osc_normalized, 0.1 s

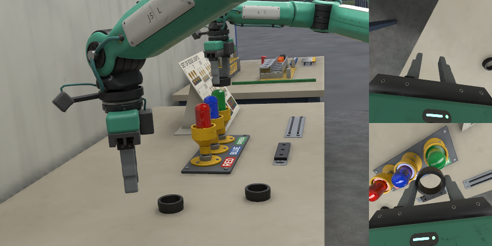R 615 -388 223, -1 1 -100, -29 -96 0, 58. L 603 405 182, 0 1 -100, 36 -93 -1, 34. Base. Camera 297 1076 442, 29 -93 -23, -96 -28 -8

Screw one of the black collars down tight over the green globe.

[0.030, -0.041, -0.039, 0.001, -0.004, 0.013, 0.00, 0.000, 0.000, 0.000, 0.000, 0.000, 0.000, 0.38, 0.000, 0.000, 0.000]
